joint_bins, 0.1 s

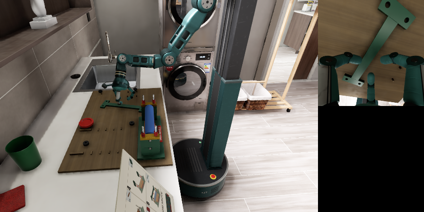R joints -5 27 72 37 -83 113, 550 108 49, 0 0 -100, -29 -96 0, 48, tips 0 -32 137, 28 16 137, -28 16 137. Torso joints 835. Base. Camera 410 1110 672, -6 -83 -56, -100 9 -2

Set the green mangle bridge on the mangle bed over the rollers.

128 128 124 128 132 125 83 128 128 128 128 128 128 128 128 128 128 128 128 128
